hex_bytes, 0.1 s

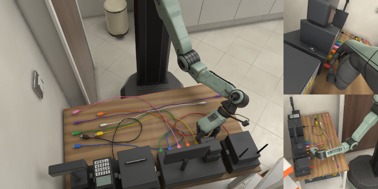R 287 1084 432, -8 94 -34, -96 -16 -24, 0, tips 20 43 129, 25 68 133, 8 54 76, -14 52 67. Base. Camera 1108, -1 84 55, 100 2 0

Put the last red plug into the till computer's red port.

800800800800800800FCF7FD7DD8037FA815801800800800800800800800800800
